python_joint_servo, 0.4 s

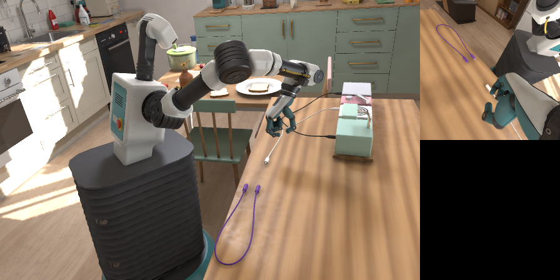R joints -7 134 90 -48 97 30, 403 -423 883, 4 -34 -94, -91 38 -17, 10, tips 17 29 106, 18 65 108, 6 44 74, -10 40 66, -21 39 59. Torso joints 122. Base. Camera -335 -1219 1468, 43 77 -47, 84 -53 -10
arm.servo_j([-0.119, 2.340, 1.564, -0.845, 1.694, 0.521])
arm.gripper.move(0.010)
arm.move_thumb(0.017, 0.029, 0.106)
arm.move_index(0.018, 0.065, 0.108)
arm.move_middle(0.006, 0.044, 0.074)
arm.move_ring(-0.010, 0.040, 0.066)
arm.move_little(-0.021, 0.039, 0.059)
torso.move(0.122)
base.move(0.000, 0.000, 0.000)

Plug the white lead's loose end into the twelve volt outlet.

arm.servo_j([-0.185, 2.215, 1.586, -0.736, 1.701, 0.834])
arm.move_index(0.018, 0.064, 0.108)
arm.move_ring(-0.010, 0.041, 0.065)
